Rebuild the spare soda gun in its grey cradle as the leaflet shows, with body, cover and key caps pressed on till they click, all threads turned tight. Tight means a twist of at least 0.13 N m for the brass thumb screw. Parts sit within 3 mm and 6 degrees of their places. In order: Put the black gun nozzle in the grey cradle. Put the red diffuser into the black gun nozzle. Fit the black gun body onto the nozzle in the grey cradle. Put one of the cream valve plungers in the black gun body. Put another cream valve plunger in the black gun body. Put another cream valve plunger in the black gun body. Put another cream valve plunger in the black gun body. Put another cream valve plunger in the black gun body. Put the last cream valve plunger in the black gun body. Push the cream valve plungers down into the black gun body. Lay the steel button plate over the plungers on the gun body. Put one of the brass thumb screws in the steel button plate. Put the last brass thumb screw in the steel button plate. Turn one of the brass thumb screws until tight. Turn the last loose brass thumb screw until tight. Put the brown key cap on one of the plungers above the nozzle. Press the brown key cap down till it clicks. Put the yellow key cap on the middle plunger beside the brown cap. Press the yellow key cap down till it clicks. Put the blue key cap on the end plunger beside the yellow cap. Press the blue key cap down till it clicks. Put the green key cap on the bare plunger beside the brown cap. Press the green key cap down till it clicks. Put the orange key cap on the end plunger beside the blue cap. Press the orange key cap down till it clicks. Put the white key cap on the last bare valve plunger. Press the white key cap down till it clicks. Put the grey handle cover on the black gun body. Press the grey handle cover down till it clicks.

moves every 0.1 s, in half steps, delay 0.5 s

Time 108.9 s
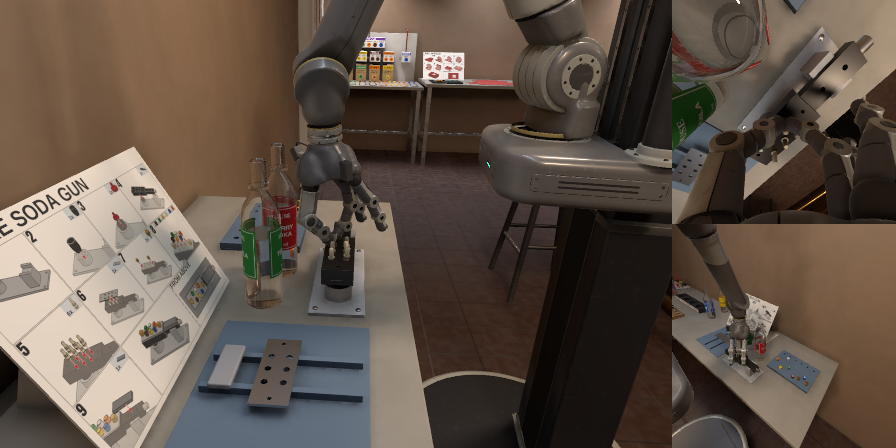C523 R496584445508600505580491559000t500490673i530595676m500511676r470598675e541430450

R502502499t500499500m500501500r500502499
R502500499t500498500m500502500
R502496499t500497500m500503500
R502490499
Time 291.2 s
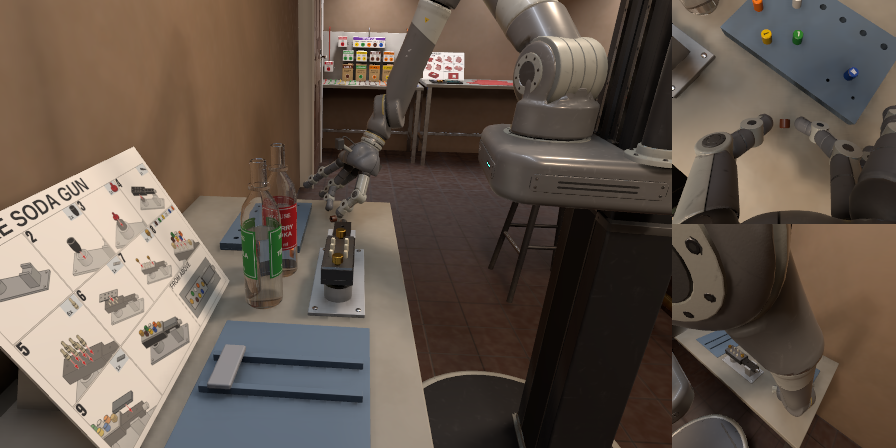C523 R499600525452583470447500585029t500473676i530624657m500525678r470623659e570452531

hold
hold
hold
R500510500
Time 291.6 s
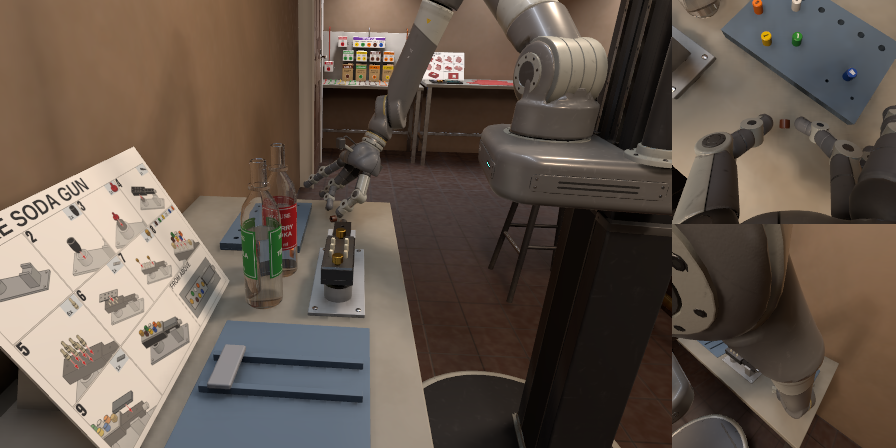C523 R499600525451582470447500585029t500473676i530624657m500525678r470623659e571453532

R502520501
R501522502
R499520502
R500518500
R500514500
R502510501
R500512500
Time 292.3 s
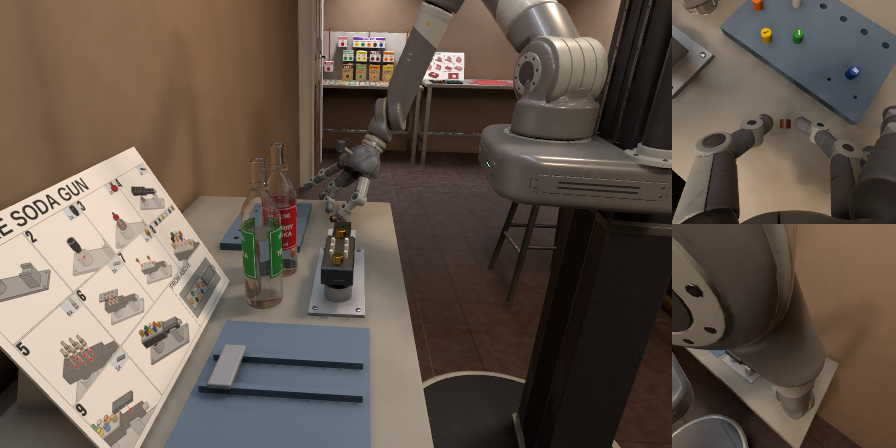C523 R499602525451582470447500585029t500473676i530624657m500525678r470623659e571455534

Rt500499501
hold
hold
Rt500503501m500495500r500502498
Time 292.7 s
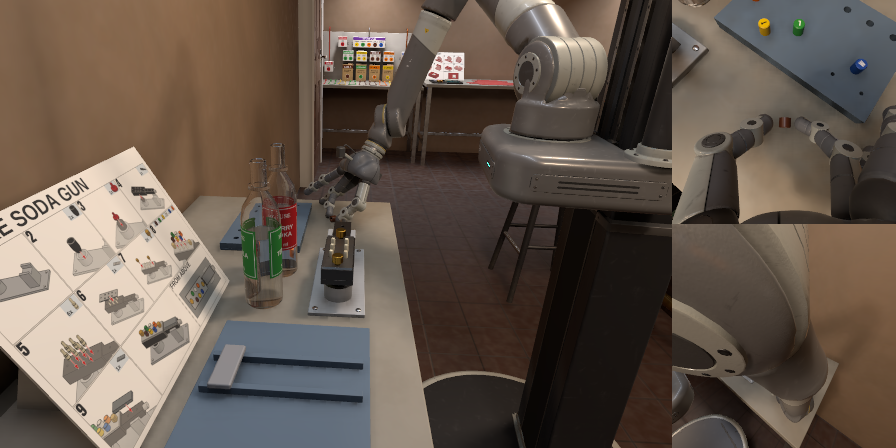C523 R499605525451582470447500585029t500473676i530624657m500525678r470623659e571458536

hold
Rt500504501m500495500
R499512502t500504500m500495500
Rt500505500m500495500
Rm500495500
Rm500495500
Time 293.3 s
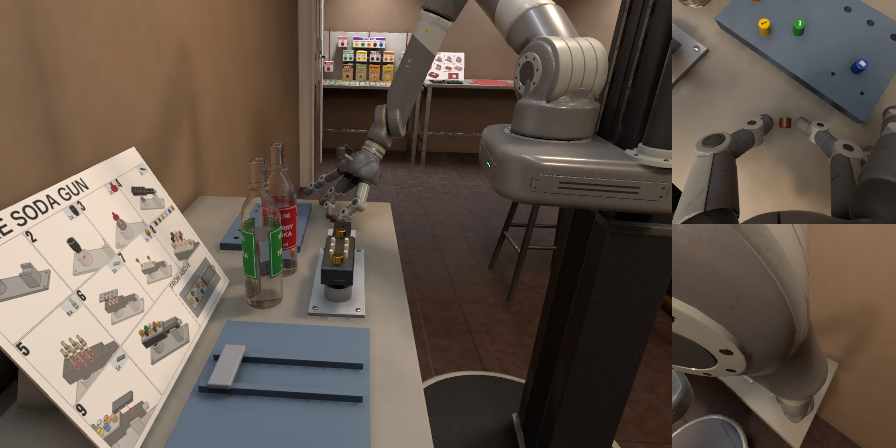C523 R499605525451582469447501585028t500473675i530624657m500525678r470623659e571458536

Rt500505500m500495500
Rm500495500
Rt500505500m500495500
Rt500502499m500497499
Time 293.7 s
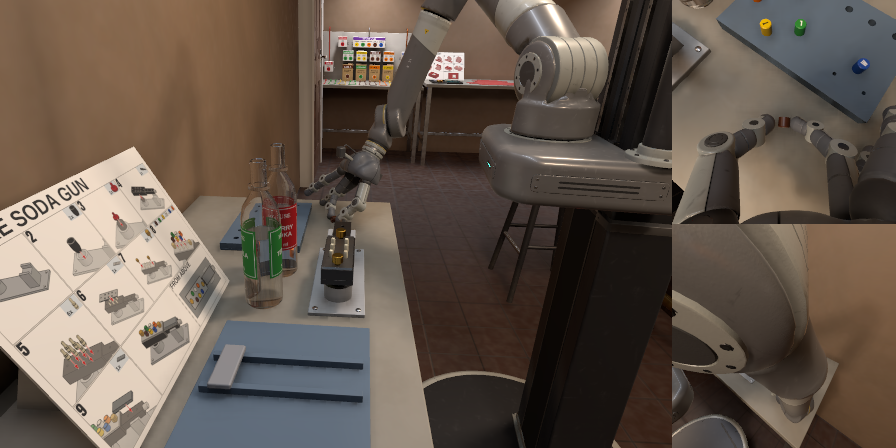C523 R499605525451582469447501585019t500476676i530624657m500518678r470622659e571458536

Rt500505498i500497503m500494497r500501499
Rt500508497i500493506m500490495r500497503
Rt500509497i500493506m500489495r500492506
Ri500492506r500490508
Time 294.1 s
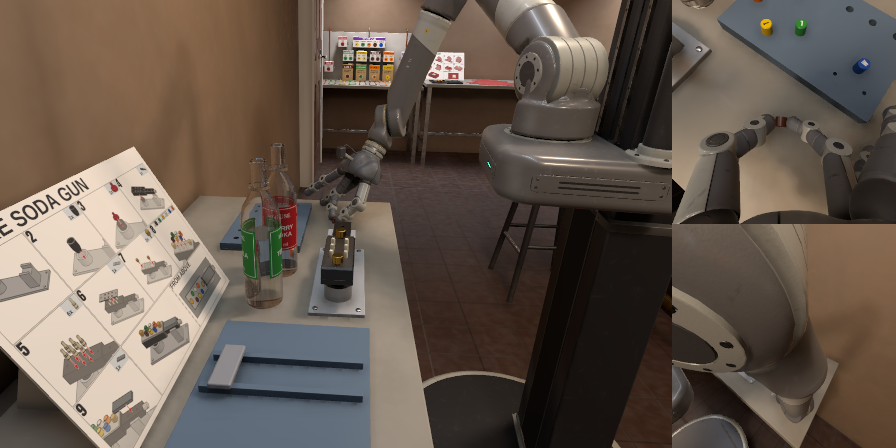C523 R500605524452582468447502585014t500476676i530624657m500513678r470622659e570458536

Ri500492506r500492506
Ri500492506r500492506
Ri500492505r500492506
Ri500492505r500492506
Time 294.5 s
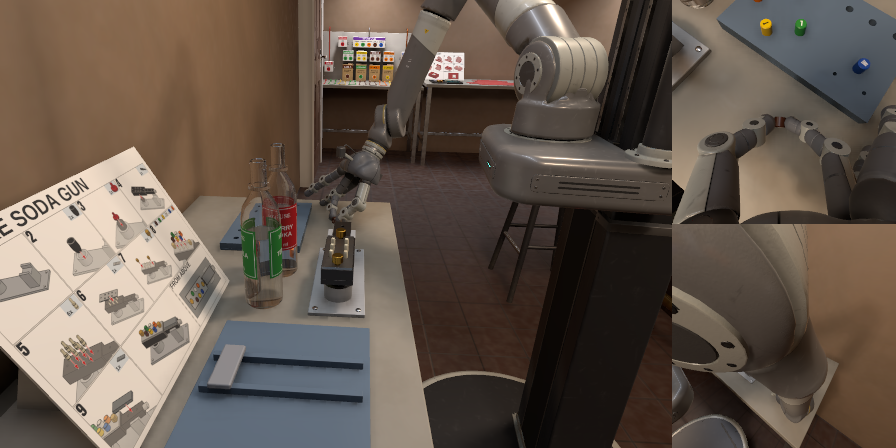C523 R499605524452582468447502585011t500476676i530622660m500510677r470622660e570458536

Ri500492505
Ri500492505
Rt500505499i500505497r500505496
Ri500506497
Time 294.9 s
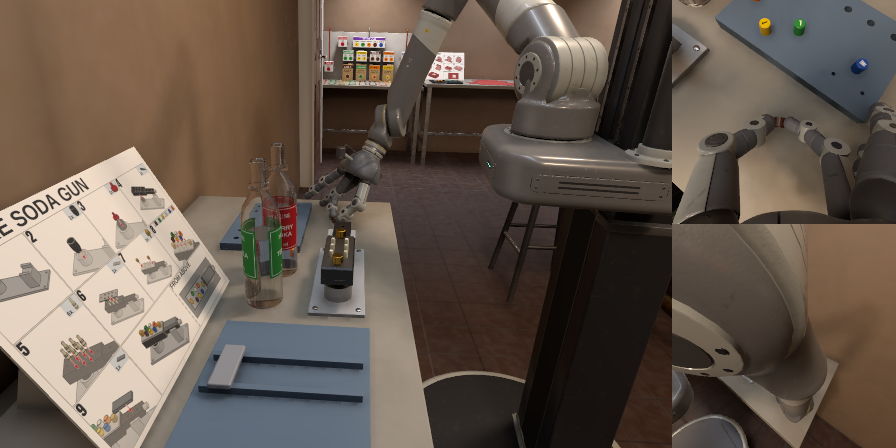C523 R499605525451582470448500585010t500476675i530612667m500510677r470618663e571458536

Rr500505496
Ri500505496r500505496
Ri500502499
Rt500503499i500502499r500503497
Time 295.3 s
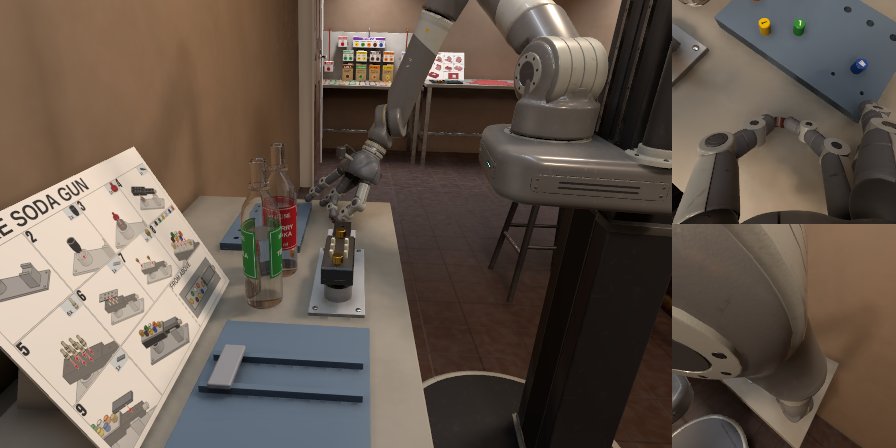C523 R499605525451582470448500585010t500476675i530602673m500510677r470617664e572458536

Rr500501499
Ri500502499m500491496r500499501
hold
hold
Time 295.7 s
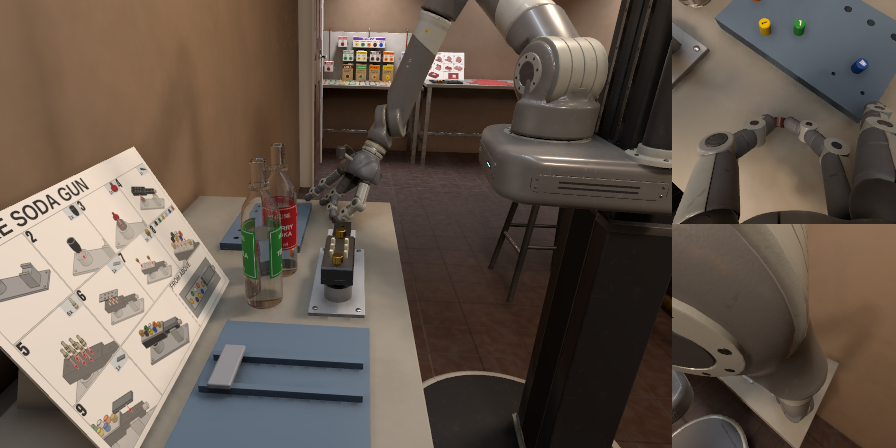C523 R499605525451582469448501585010t500477675i530609669m500510677r470622660e571458536

R500508500t500502500i500502499r500501500
R500502500i500502498
R500494500i500502499r500501499
R500486500502500499500
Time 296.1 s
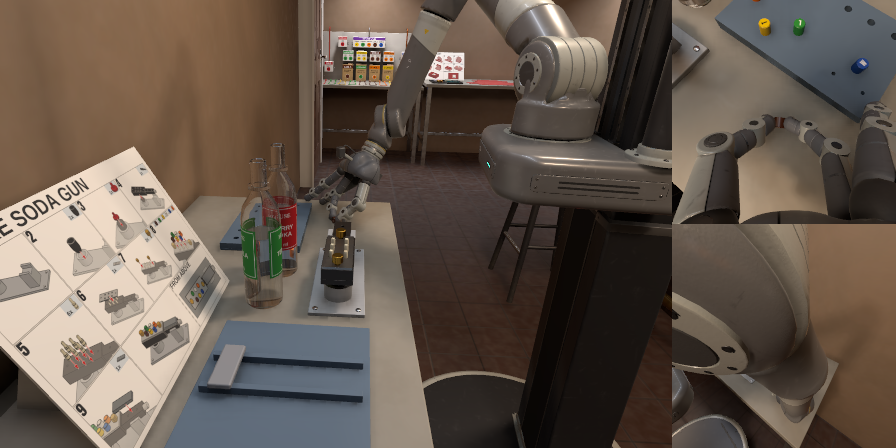C523 R499605525451582469448501585010t500476675i530610669m500510677r470624657e571458536

R501482498507506491500t500504499i500502499m500493497
R499488496511510482500i500502498
R498494493514512479500t500504499i500502498e452462449
R500498494515512477500i500502498e448466448
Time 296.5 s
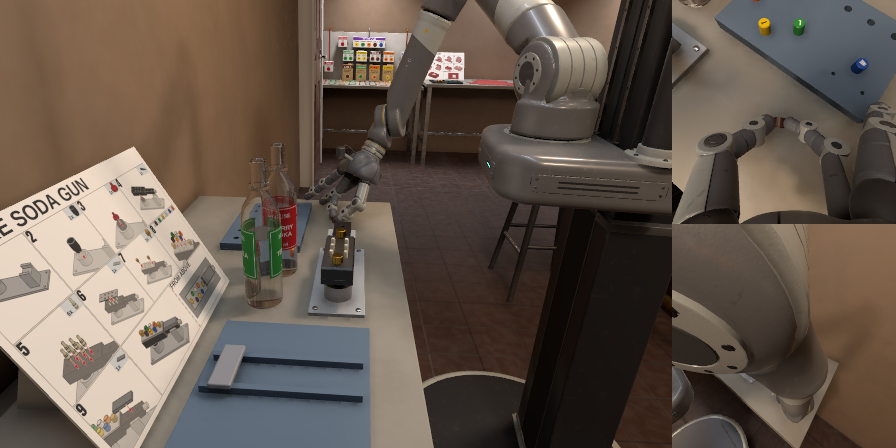C523 R499605525451582469448501585010t500476675i530612668m500509677r470624657e571458536

R501498496513512477500t500503499i500502498
R499498496512512478500i500502498e429472428
R495498495512512478500e428478422
R499498498510510478500
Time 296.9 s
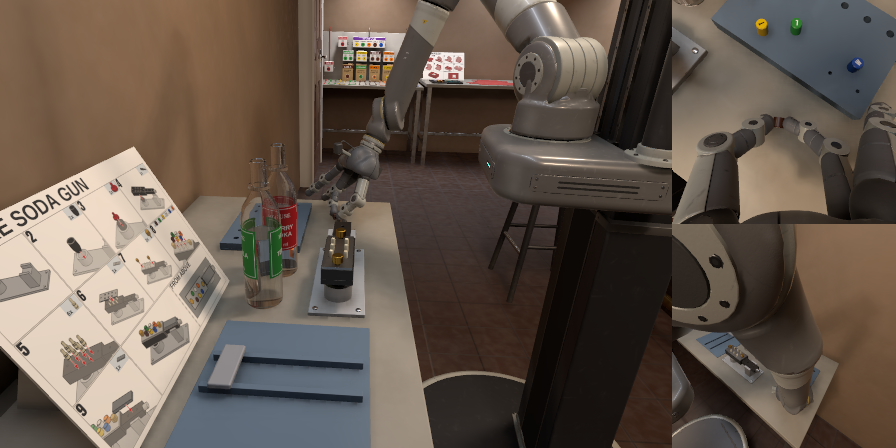C523 R499602525456586475451500587010t500475676i530612667m500509677r470623659e567452530

R499498498510510480500
R497498495510510480500e433496419
R497498495508510479500
R499500498508510479500
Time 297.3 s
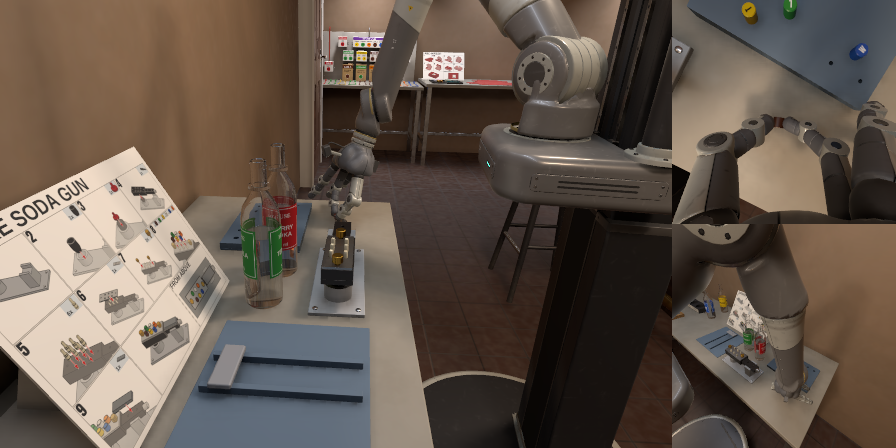C523 R500602524469594487460499592011t500475676i530607671m500509677r470623659e554445517

R497500495510510478500e440516417
R497500495509512474500
R499500498508514471500e442532417
R497500495510514472500e451536430
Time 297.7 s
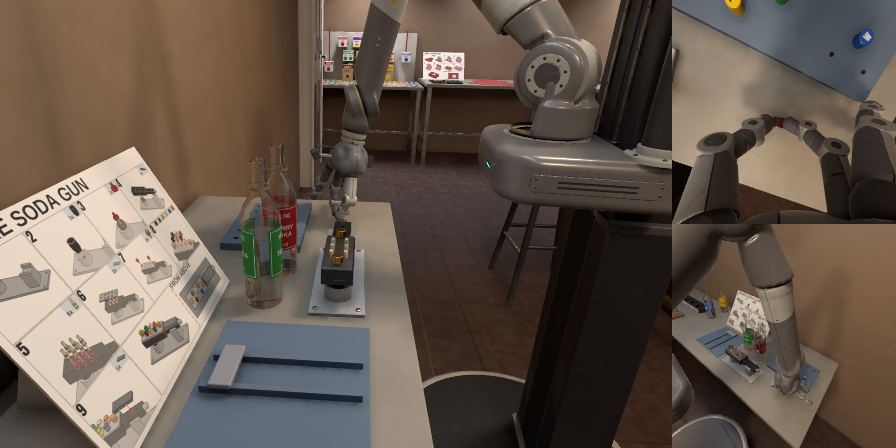C523 R500602523483598496467498595011t500474676i530606672m500508677r470623659e539443499

R499500496510516465500e449544438
R497502495509522455500e441564450
R495504495511526447500e439582466
R497502495509526446500
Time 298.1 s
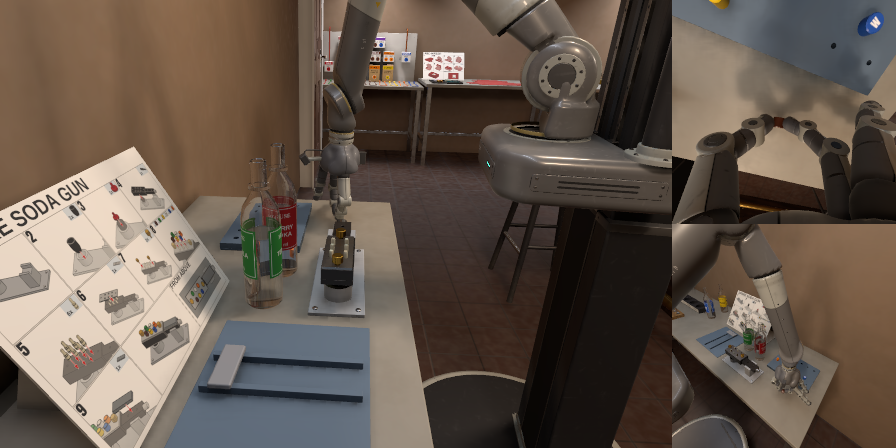C523 R500602523500600503476497597011t500474676i530606672m500508677r470623659e526446481

R499502498506524450500
R499504496501518459500
R501506496498514470500
R503504497499508481500
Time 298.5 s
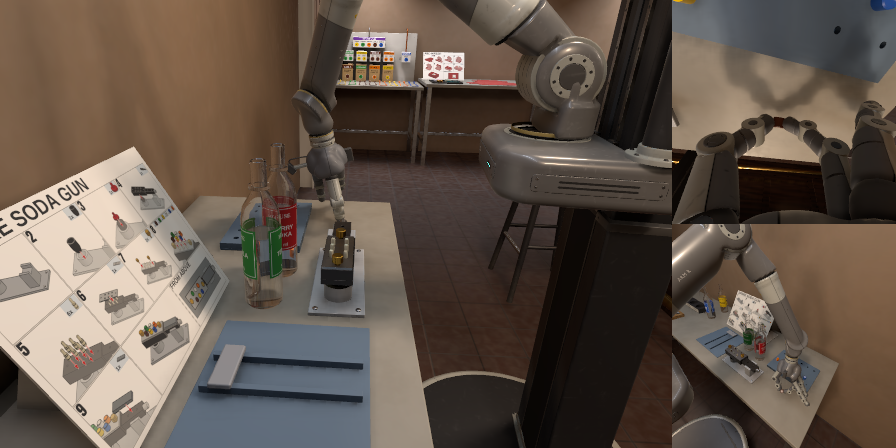C523 R500601522522597507486496599011t500474676i530606672m500508677r470623659e515456468

R502508499498504491500
R501514498
R502520501
R500520500
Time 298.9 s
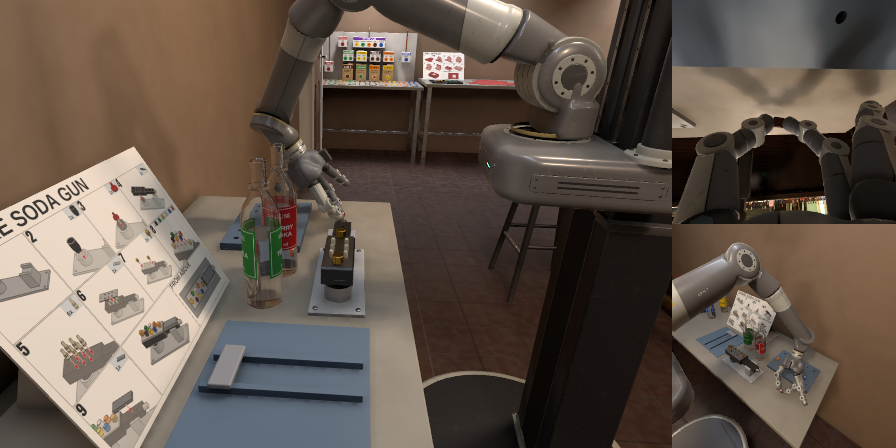C523 R500601521557582505503492600011t500474676i530606672m500508677r470623659e504475466

R501518498
R500516500i500502499
R500518500t500502500i500502499
R498520499i500502499
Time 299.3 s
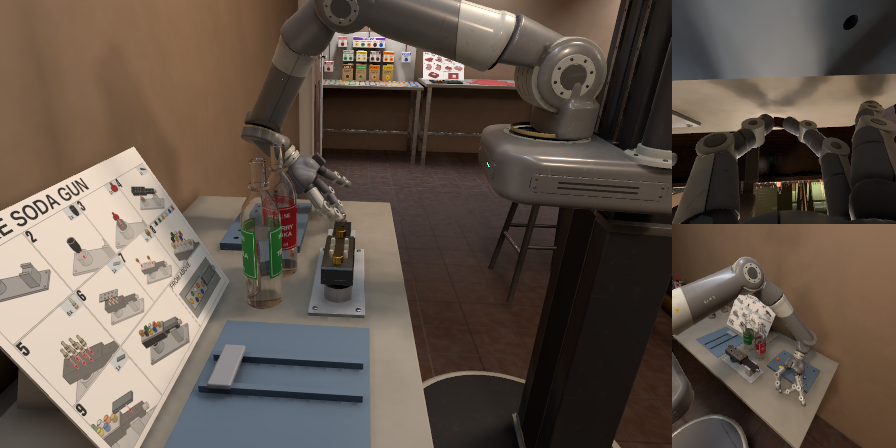C523 R500603520567574501508492599011t500474676i530606672m500508677r470623659e501482468

Rt500501500i500502499
R499520502i500502499
hold
hold
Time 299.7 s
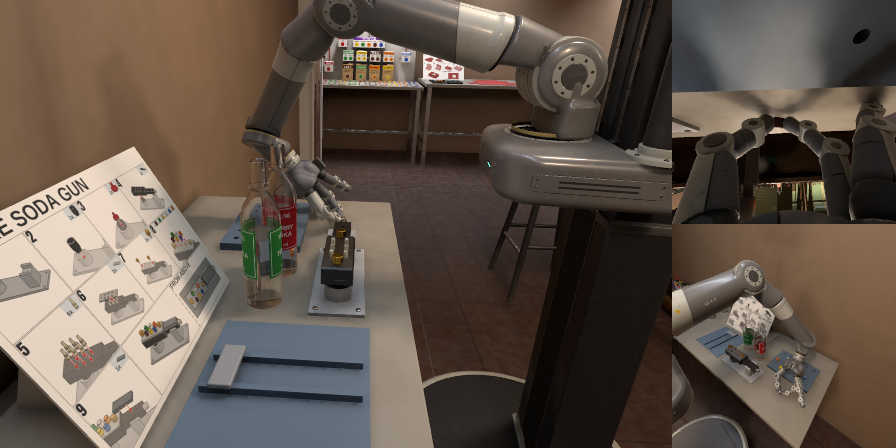C523 R500605520567574501508492599010t500475675i530607671m500509677r470623659e501484468

Ri500502499m500495498
Ri500501499m500499499r500501500
Rt500499500i500501500m500501500
Rt500497500i500498501m500502500
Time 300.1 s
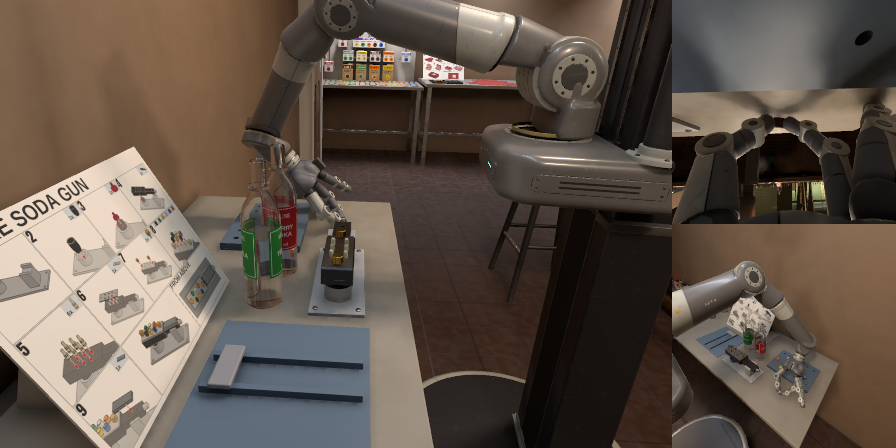C523 R500605520567574500508493599010t500475674i530609670m500509677r470623659e501485469

Rt500496501i500501500m500503500r500500501
R498518501t500494501m500505500r500501500
R498518499502500501500t500488502i500509493m500515500
Rt500485503i500507495m500514501r500501499
Rt500483504i500509493m500511501
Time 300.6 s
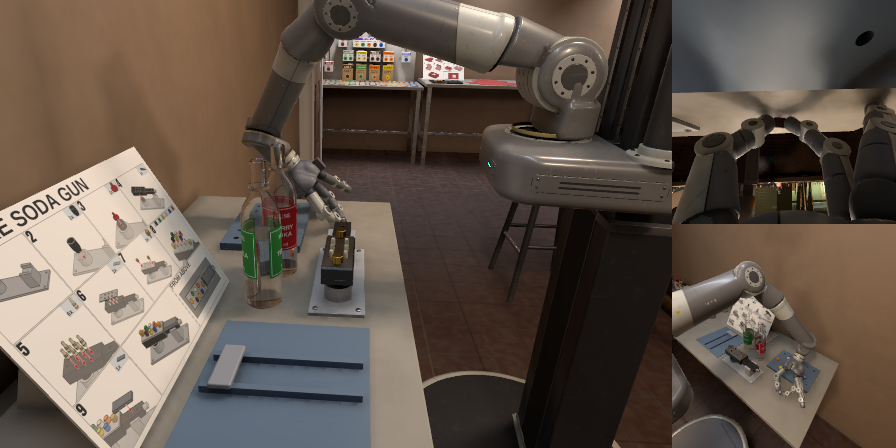C523 R500605520567574500508493599012t500475674i530610669m500511677r470623659e501485469

Rt500482504i500509492
Rt500481504i500506495r500501499
Rt500479504
Rt500478504i500504496
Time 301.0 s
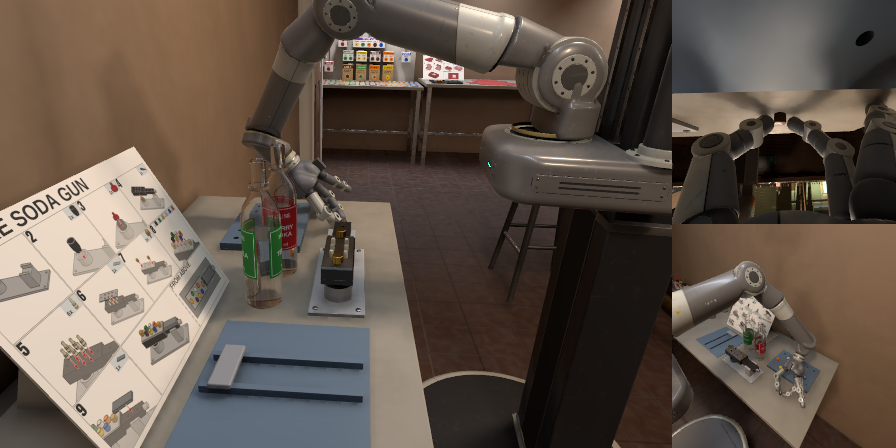C523 R501605520567574500507493600020t500474673i530612667m500517677r470623658e501485469

Rt500477504i500502498
Rt500476505
R499516489t500476505
R499512489t500475504
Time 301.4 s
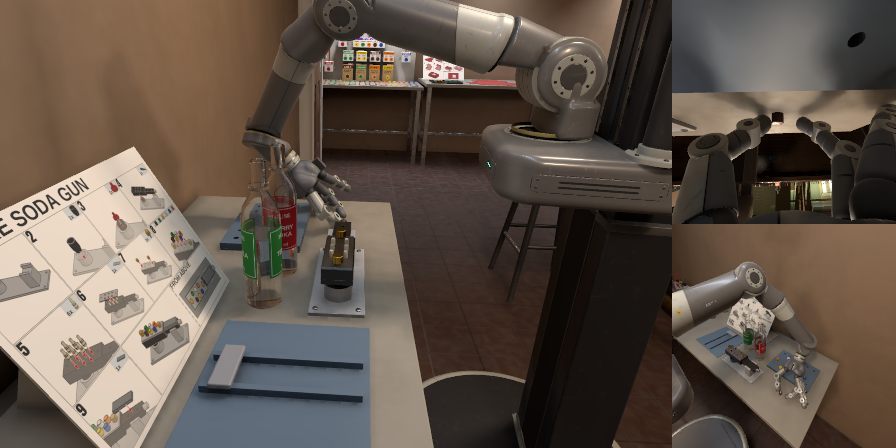C523 R501605521568574500507493600033t500470673i530621661m500527678r470624657e501485469

R501508490
R502502492t500480502
R502492494
R501484496t500493501
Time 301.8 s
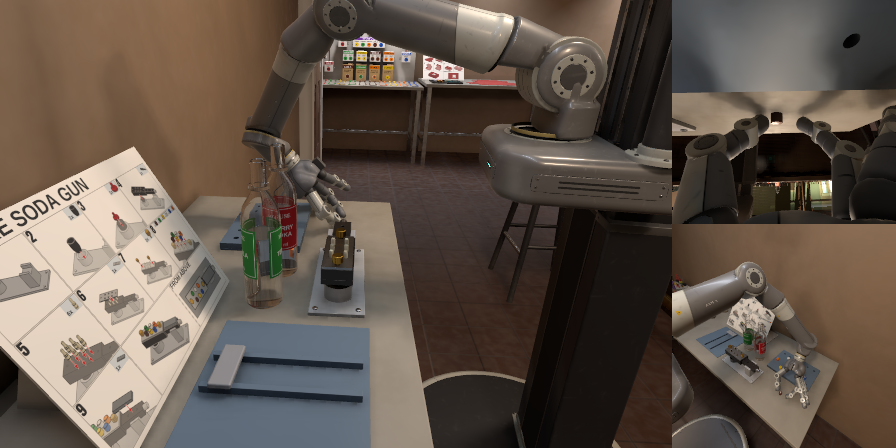C523 R500605522568574500507493600036t500468674i530624657m500528678r470625657e501485469

R502484501504500507500t500511500
R504490501502500515500t500520498
R504494501500500523500t500522498
R504496499498498529500t500517498
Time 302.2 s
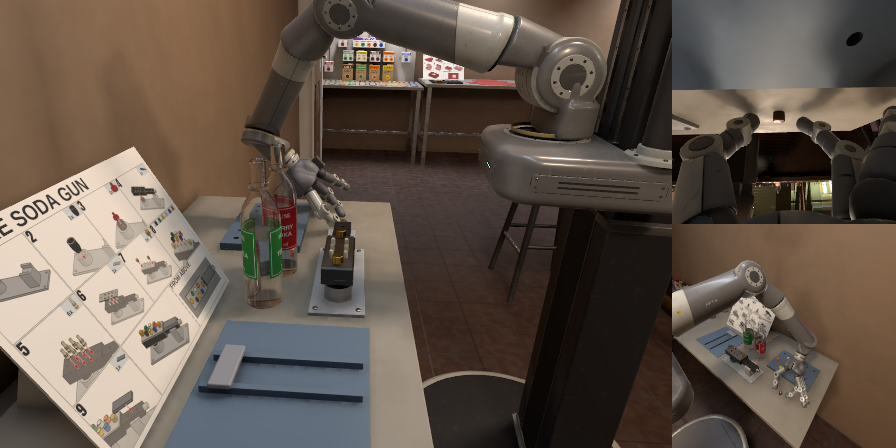C523 R500604521567574500507494600053t500451677i530625657m500528678r470625657e501484469

R506494500500498531500
R508494502499500533500
R508496502499500533500
R508498502499498533500
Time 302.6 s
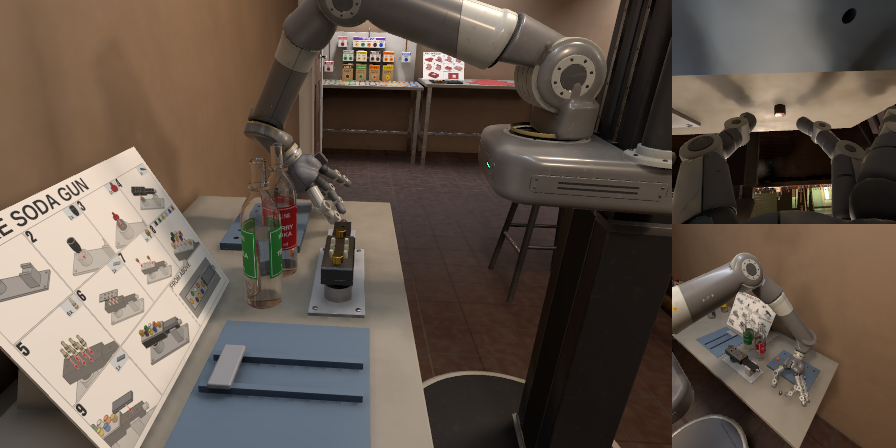C523 R500602520563578501508492599051t500453678i530625657m500528678r470625657e503478467

R506496500499498535500
R506496500499500535500
R508496502500500531500
R506498502499498527500
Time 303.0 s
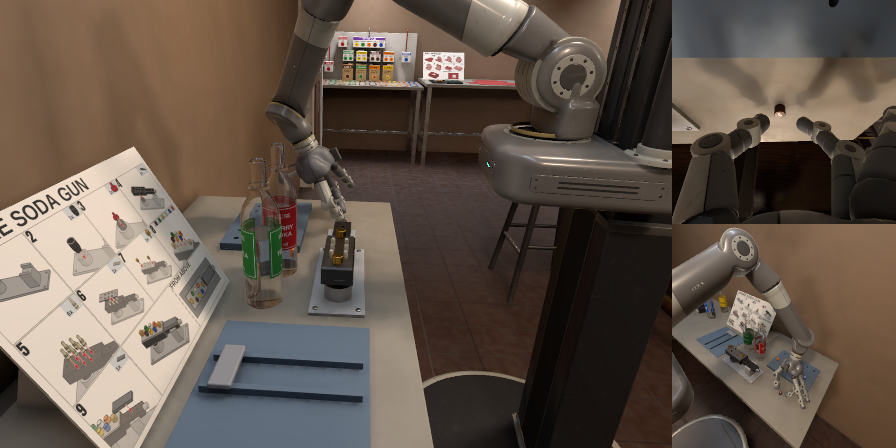C523 R501601520546589501508495600036t500468676i530625657m500528678r470625657e510464468

R504498501498500520500
R504498501500500516500
R504498501499500510500
R504500501501500504500
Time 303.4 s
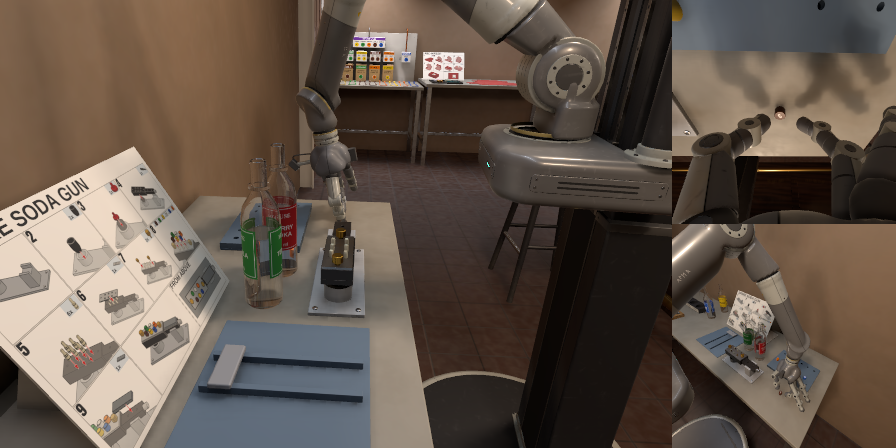C523 R502601520522598500508498600035t500469676i530625657m500528678r470625657e520451475

R500500500499500502500
hold
hold
hold
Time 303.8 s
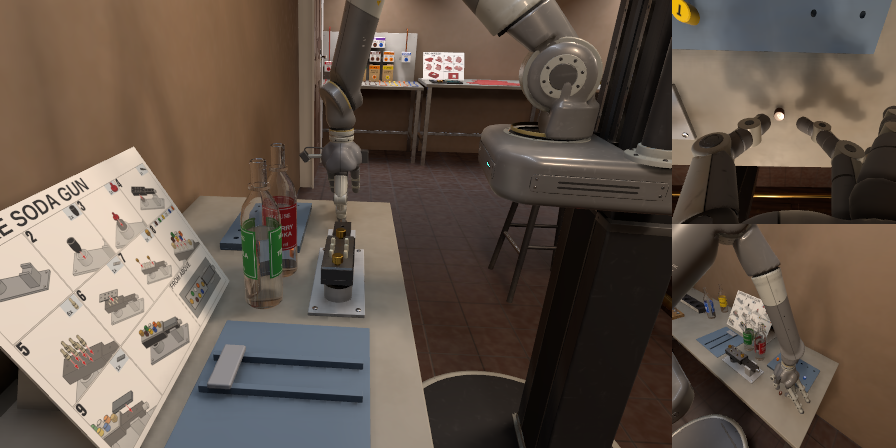C523 R503600521504600500508500600035t500469676i530625657m500528678r470625657e529444483

hold
hold
hold
R501500498502496501500t500501500m500499500
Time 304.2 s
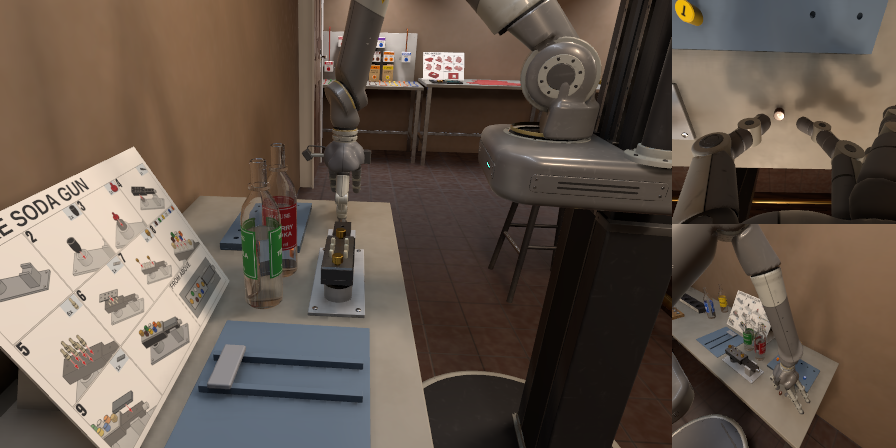C523 R503600521500600500507500600035t500469676i530625657m500528678r470625657e530443484

R499498496502492501500
R498498493504486499500
R498498491506482500500t500501500
R498498491506484500500
R499498496504486499500
R499500498
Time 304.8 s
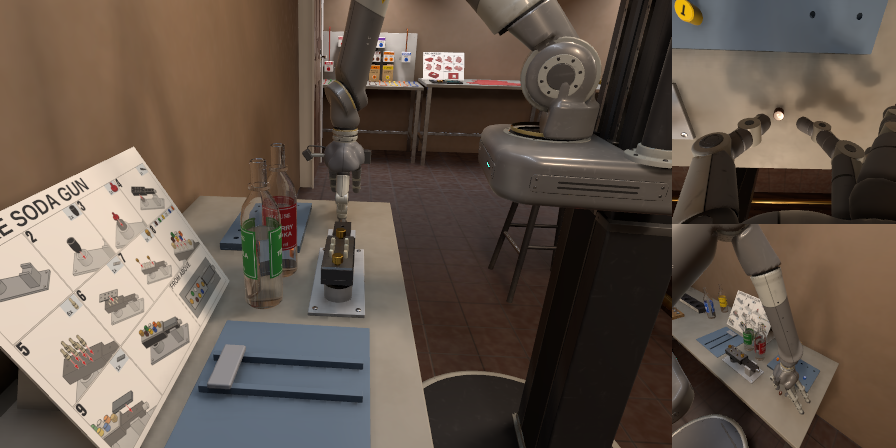C523 R503600521500600500507500600035t500469676i530625657m500528678r470625657e530443484

R499500498502496501500
R501500498
hold
hold
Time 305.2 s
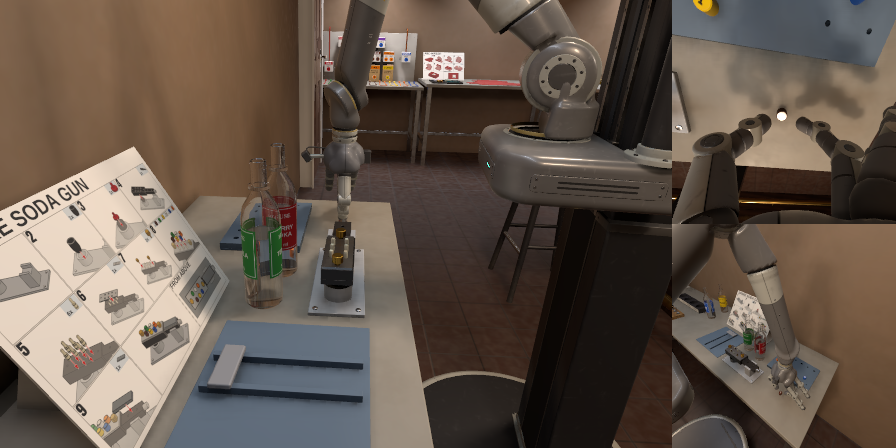C523 R503599519500600504494496600033t500471676i530625657m500527678r470625657e530442481

hold
hold
hold
hold
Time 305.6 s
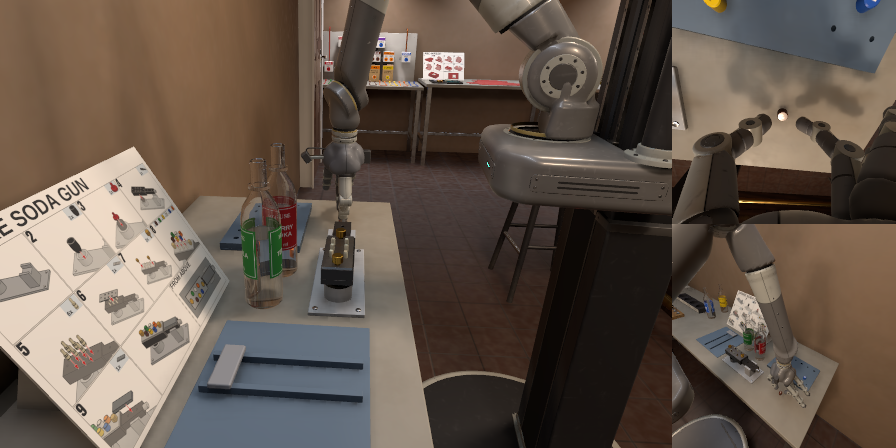C523 R502599519499600506490494599033t500471676i530625657m500527678r470625657e530442481

R500510500t500505500m500495500
R501518498
R500520500t500505500m500495500
R500518500t500505500m500495500
R500512500t500505500m500495500
R500508500t500505500m500495500
R500504500t500505500m500495500
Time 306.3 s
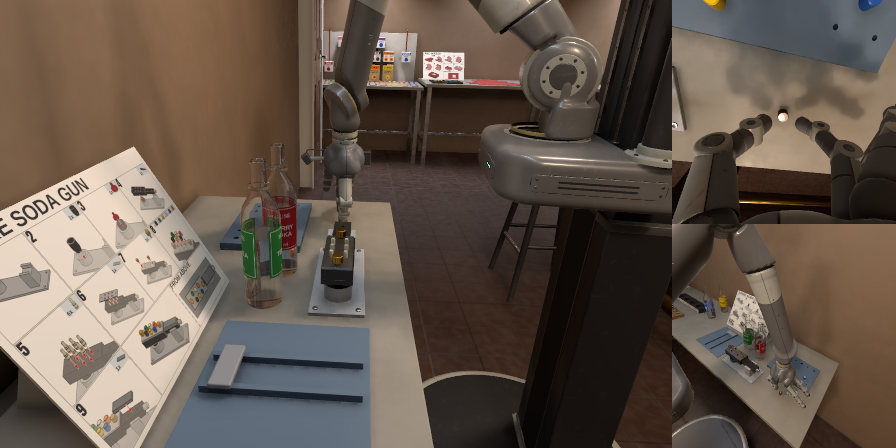C523 R503601519500600506490494599028t500473676i530625657m500525678r470625657e530442481

R500502500t500505500m500499500
Rt500502499i500499501m500496498r500499501
Rt500504498i500495505m500491496r500494505
Rt500506497i500493506m500487495r500493506
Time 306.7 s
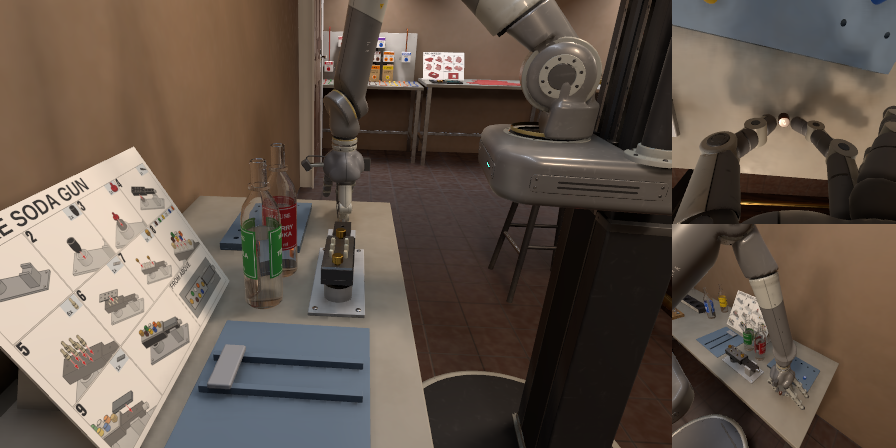C523 R503604519500600506490494599017t500478676i530625657m500519678r470625657e528445483

Ri500493506r500492506
Rt500507497i500492506r500492506
R500496500i500492506r500492506
R501488498i500492506r500492505
R506476493500498500500i500492505r500492505
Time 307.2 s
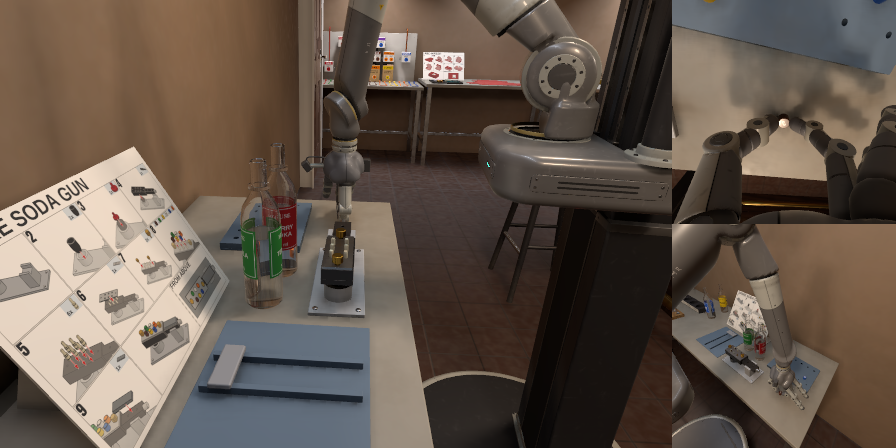C523 R503604519499600506490494599013t500481676i530623658m500517678r470623658e528445483

R511466484500492500500i500493504r500492505
R519448470500474500500r500492505
R524434457500456500500i500494503r500492505
R526436453500442500500i500494503r500494503
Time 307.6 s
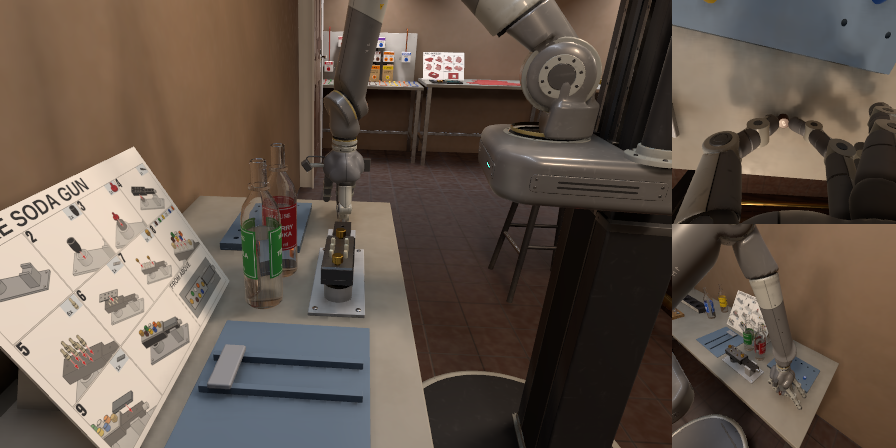C523 R503604519499600506490494599012t500481675i530614666m500516677r470613666e528445483

R524446459499432498500
R518454464499428498500i500495502
R516458465499430498500i500495502r500497501
R517458463499430498500
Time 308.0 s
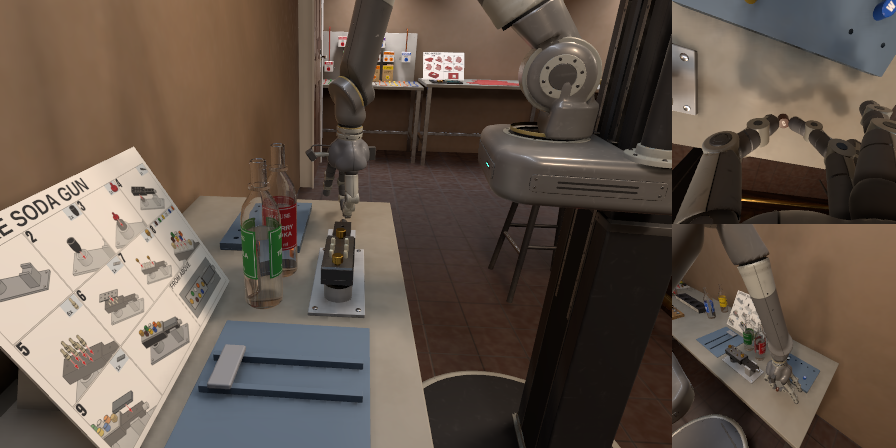C523 R506594514498600506476494597012t500481675i530604672m500516677r470602673e534438479

R513460462500430500500
R513462462500430500500
R511462460499430498500
R507462458499430498500
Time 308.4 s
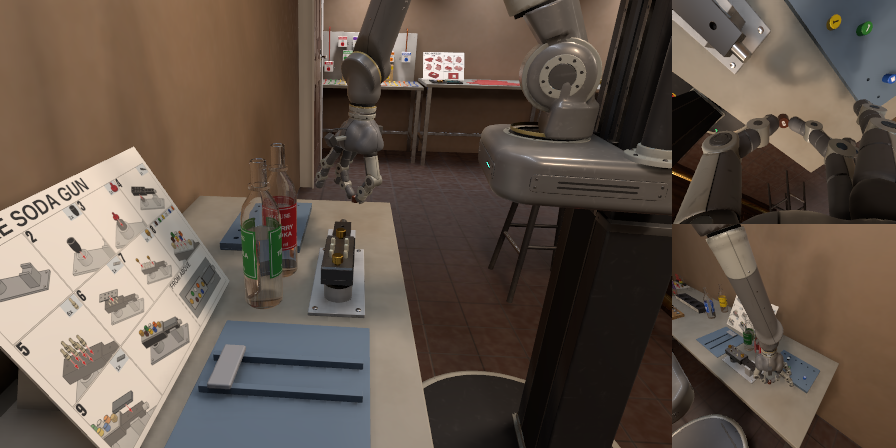C523 R510583505496600505436494576012t500481675i530599675m500516677r470597675e549427474

R506466456498430499500
R505470454498430499500
R501472451498430499500
R498476448498430499500
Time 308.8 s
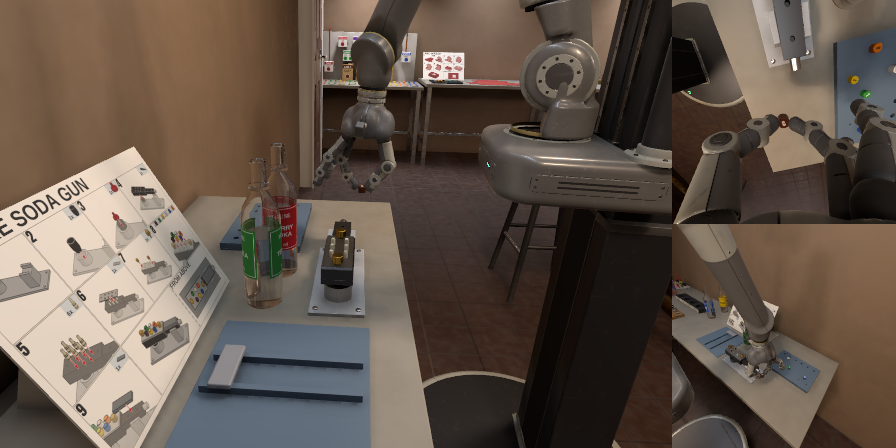C523 R514573496494600502403494524012t500481675i530595676m500516677r470595676e562421471

R494480446500428500500
R490486445500428500500
R488494445499430498500
R486500446499430498500
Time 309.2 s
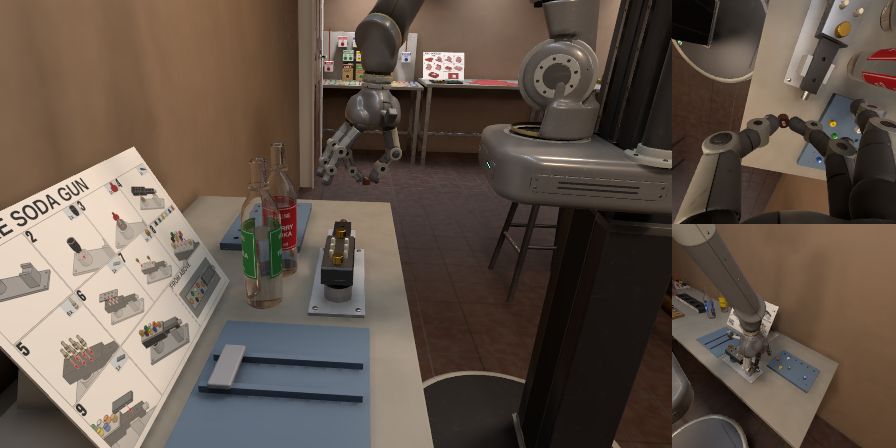C523 R515566486495600499405494470012t500481675i530595676m500516677r470595676e573417467

R484504446498430499500
R482508445499430502500
R482510445500430500500
R482514447498428499500
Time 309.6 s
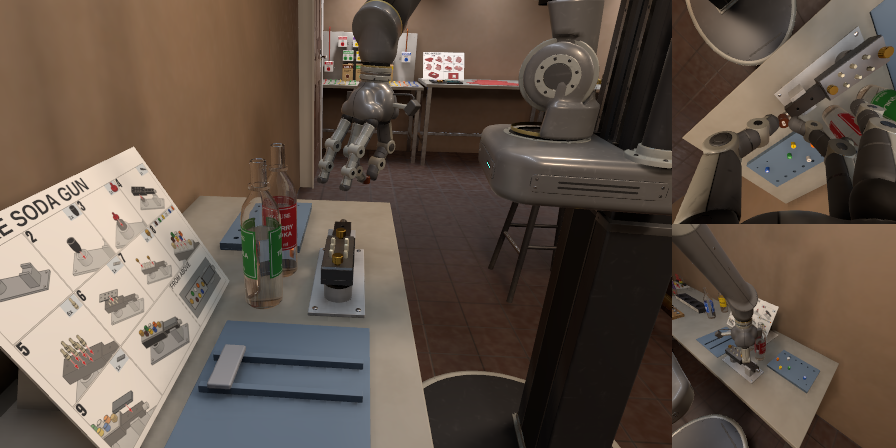C523 R514562473496600496435495424012t500481675i530595676m500516677r470595676e577416463

R482516447498430499500
R482520445499430502500
R481524441499432502500
R480530430500438500500
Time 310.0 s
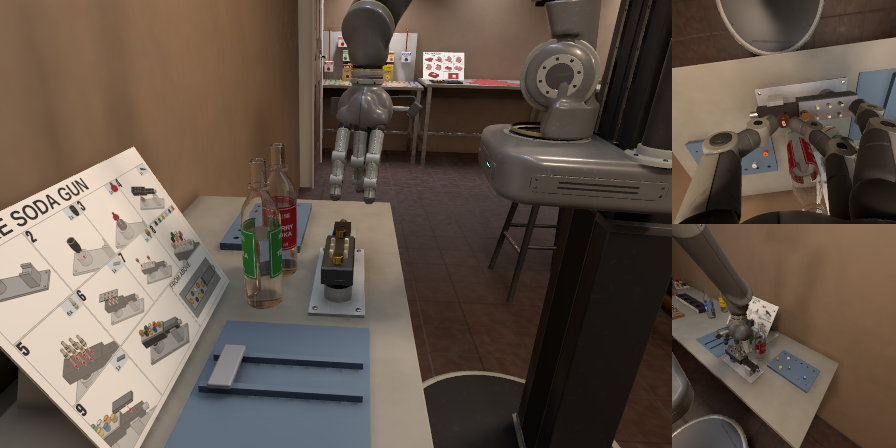C523 R510563461499600495485495401012t500481675i530595676m500516677r470595676e573417463

R480534424498448499500
R484532431498468499500
R488526447499488502500
R494518469499498502500
